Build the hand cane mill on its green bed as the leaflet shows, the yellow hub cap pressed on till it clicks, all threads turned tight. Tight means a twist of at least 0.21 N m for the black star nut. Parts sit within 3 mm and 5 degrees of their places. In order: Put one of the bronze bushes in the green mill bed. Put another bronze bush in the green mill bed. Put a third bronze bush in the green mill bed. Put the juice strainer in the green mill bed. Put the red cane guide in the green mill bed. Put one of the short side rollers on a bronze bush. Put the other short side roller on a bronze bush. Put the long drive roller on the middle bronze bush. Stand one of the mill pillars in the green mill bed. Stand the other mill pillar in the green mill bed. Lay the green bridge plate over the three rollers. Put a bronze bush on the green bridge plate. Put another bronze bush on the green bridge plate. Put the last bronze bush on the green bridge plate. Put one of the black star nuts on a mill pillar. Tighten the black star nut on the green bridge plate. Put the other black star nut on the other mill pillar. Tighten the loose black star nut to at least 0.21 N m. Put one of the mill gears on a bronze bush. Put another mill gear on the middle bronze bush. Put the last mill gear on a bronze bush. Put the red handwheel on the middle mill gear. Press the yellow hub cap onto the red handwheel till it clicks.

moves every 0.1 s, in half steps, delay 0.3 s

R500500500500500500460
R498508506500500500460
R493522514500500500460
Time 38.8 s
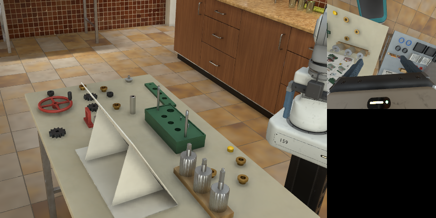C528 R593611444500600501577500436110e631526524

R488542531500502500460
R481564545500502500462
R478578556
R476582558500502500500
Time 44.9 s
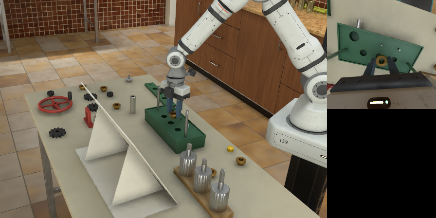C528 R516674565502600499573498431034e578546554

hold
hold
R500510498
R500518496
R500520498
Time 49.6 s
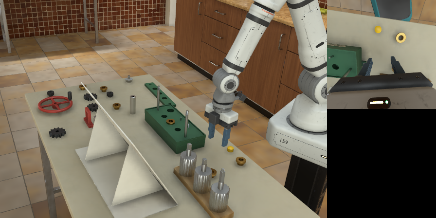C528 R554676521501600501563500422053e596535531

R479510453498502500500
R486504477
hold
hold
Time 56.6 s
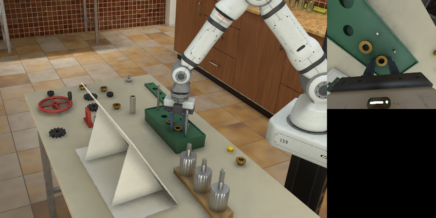C528 R521682553501600500597499477039e575548548

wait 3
R502482500500500500509
R506460500
R526442498502500500500
R554436497506500498500
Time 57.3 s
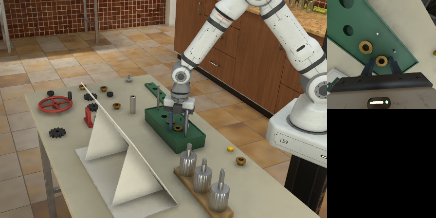C528 R521682553501600500597499477044e575548548

R581450489508500497500
R601472479510500497500
R608492471512500497500
R606502461514500497500
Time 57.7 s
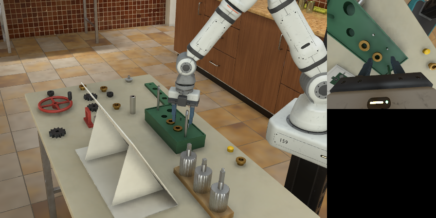C528 R526672553501600502597499477053e584541547

R599514452512500495500
R592526442512500495500
R584532432512500495500
R575534425512500497500
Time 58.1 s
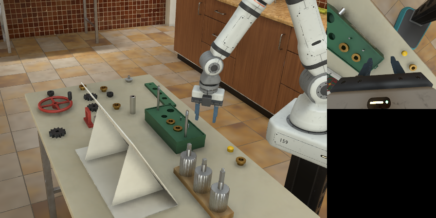C528 R548668547503599510597500477053e599533542

R567534420510500497500
R559532420510500497500
R542524433506500498500
R527516452504500498500
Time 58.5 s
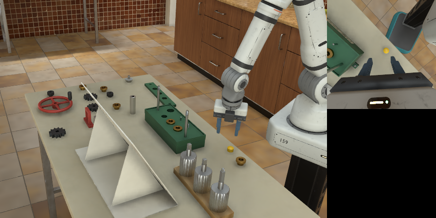C528 R566674533505598520597500477053e601532532

R513510477
hold
hold
hold
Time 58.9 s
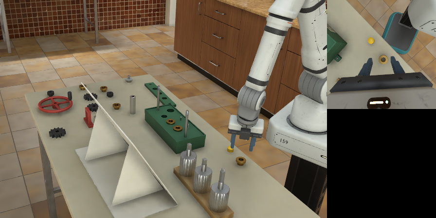C528 R576679519506596526597500478053e600535520

R500512498
R500526498
R498538498
R500542500
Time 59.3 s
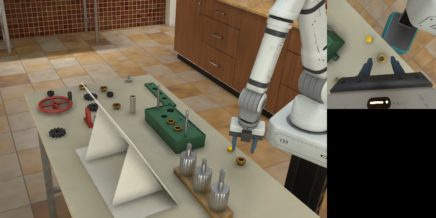C528 R576680519506596526597500477053e599535519

R500536500
R500524500
R500512500
hold
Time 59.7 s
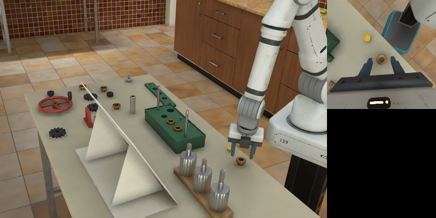C528 R576687518506596526597500477053e592540515

hold
hold
R500498500500502498460
R500498500500502498460
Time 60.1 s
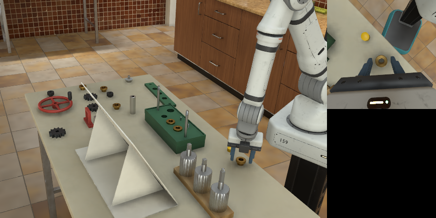C528 R576691518506596526597500477053e589543513

R500500500500500500460
R500500500500500500460
R500500500500500500462
hold
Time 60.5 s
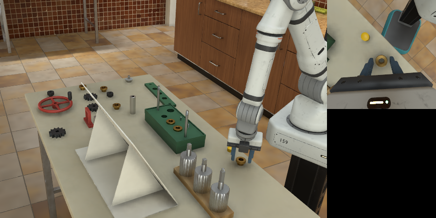C528 R576691518507596526597499477043e589543513

hold
hold
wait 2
R496482502
R491462509
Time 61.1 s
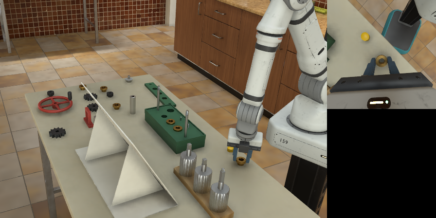C528 R576691518507596526597499477034e589543513

R472446526
R451438545
R436440558
R428446565
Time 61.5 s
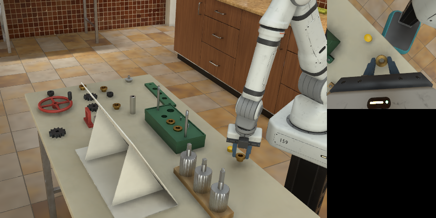C528 R575685520507596526597499477034e592540516

R426450567
R424454567
R422462569
R418472571
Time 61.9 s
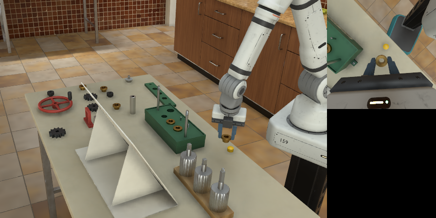C528 R559672533507597525597498477034e598534531

R417484574
R417494576
R415502576
R415506576
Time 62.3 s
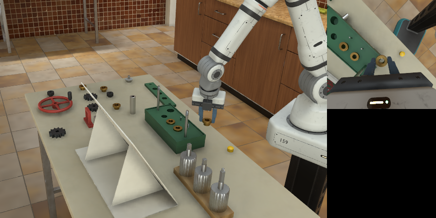C528 R544666546508597525597498476034e596534537

R415508574
R417510574
R420520571
R426530565
